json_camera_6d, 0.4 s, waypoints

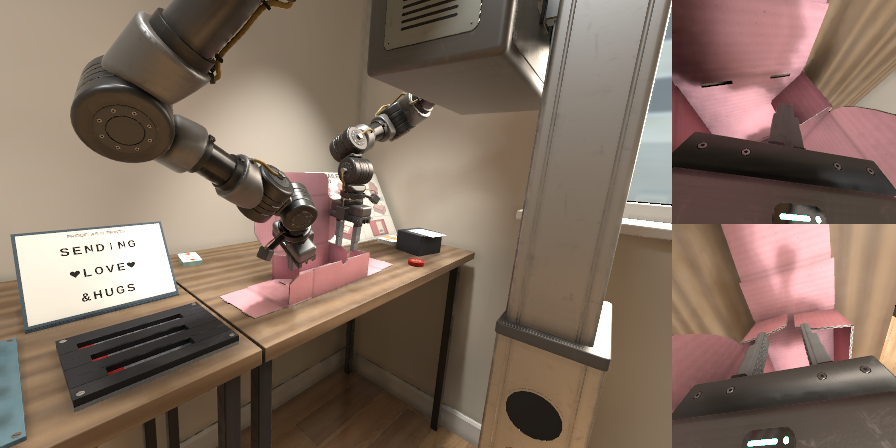R 29 58 893, -11 96 25, 74 25 -63, 46. L -107 101 771, -13 65 75, -61 -65 46, 0. Base. Camera 299, 5 -98 -19
{"right": {"position": [0.029, 0.058, 0.893], "rotation": [0.665, -0.110, 0.739, 0.738, 0.248, -0.628], "gripper": 0.046}, "left": {"position": [-0.107, 0.101, 0.771], "rotation": [-0.781, 0.397, -0.482, -0.611, -0.647, 0.456], "gripper": 0.000}, "base": [0.000, 0.000, 0.000]}

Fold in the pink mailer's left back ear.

{"right": {"position": [0.030, 0.068, 0.894], "rotation": [0.665, -0.110, 0.739, 0.739, 0.238, -0.630], "gripper": 0.049}, "left": {"position": [-0.114, 0.096, 0.803], "rotation": [-0.769, 0.362, -0.527, -0.615, -0.644, 0.455], "gripper": 0.000}, "base": [0.000, 0.000, 0.000]}
